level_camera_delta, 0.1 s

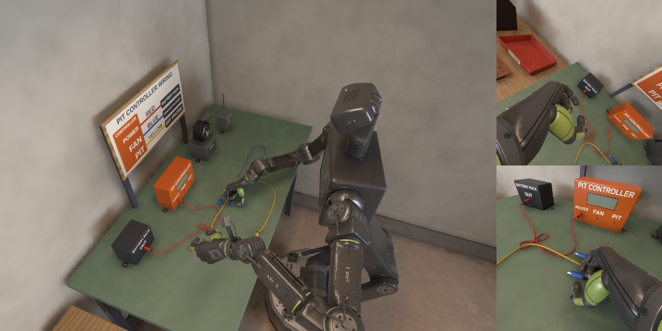R -66 1140 897, -14 86 -49, -97 -1 26, 15, tips 17 26 106, 18 67 108, 6 44 74, -10 40 66, -22 39 60. L -142 883 569, -31 48 82, 84 -26 47, 12, tips 17 -28 106, 17 -66 108, 6 -44 74, -10 -40 66, -22 -39 59. Base. Camera 1963, 1 70 71, 100 -1 0

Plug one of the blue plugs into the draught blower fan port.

R502505499500500500499t500501499i500496499m500500498r500501499l501500498 L500500500500500500500t500500501i500500500m500500500r500500500l500500500 B500500500
